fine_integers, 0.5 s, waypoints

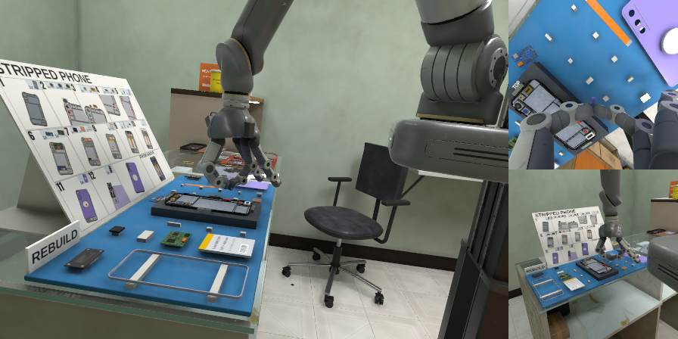R 485 116 47, 0 0 -100, -49 -87 0, 0, tips 0 -13 158, 30 118 163, 0 10 160, -30 120 161. Base. Camera 192 749 240, 34 -92 -21, -93 -37 10
48460,11563,4730,-30368,8038,-14,0,0,-1262,15778,3034,11792,16286,0,975,16018,-3034,12002,16121,0,0,0

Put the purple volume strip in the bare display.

49686,16463,4638,-31242,-3045,-60,0,0,-1253,15704,3034,12231,15885,0,898,15914,-3034,12257,15884,5,0,-3
